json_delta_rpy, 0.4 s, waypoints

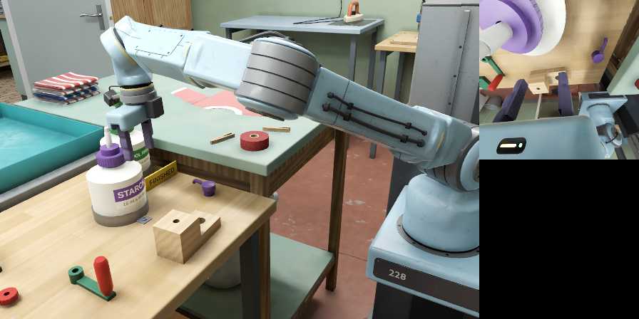R 317 -530 160, 0 5 -100, -99 -14 0, 53. Base. Camera 844 51 475, -75 -51 -43, -55 84 -4

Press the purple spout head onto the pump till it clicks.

{"arm": {"position": {"x": -57.6, "y": 47.3, "z": -47.1}, "rotation": {"roll": 7.7, "pitch": 1.4, "yaw": 8.5}}}
